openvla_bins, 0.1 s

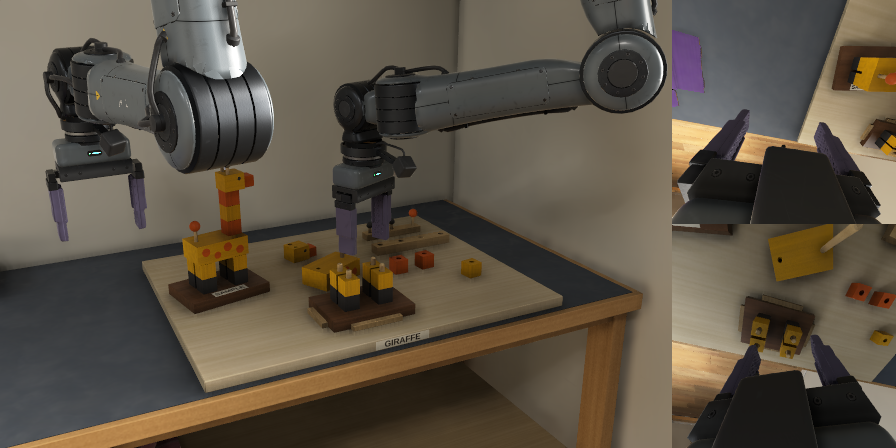R 45 22 1123, 2 94 33, 64 -27 72, 73. L -329 0 1009, 2 95 33, 90 -16 41, 94. Base. Camera 522, -2 -95 -33

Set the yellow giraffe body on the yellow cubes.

121 127 135 128 98 117 209 128 128 128 128 128 128 255 128 128 128
